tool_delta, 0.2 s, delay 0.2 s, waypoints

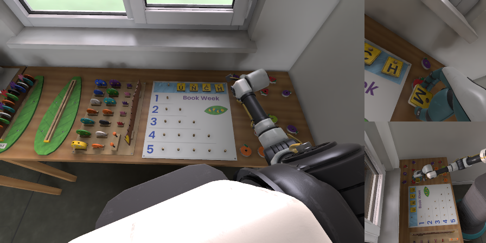R 293 683 558, 1 100 0, 20 0 98, 41, tips 15 19 124, 23 75 126, 7 75 125, -10 43 56, -22 42 51. Base. Camera 1497, 0 87 49, 100 0 0

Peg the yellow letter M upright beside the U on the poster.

R518500500500501467485t501515497i500492499m499492498r500500500l501499501 B500500500
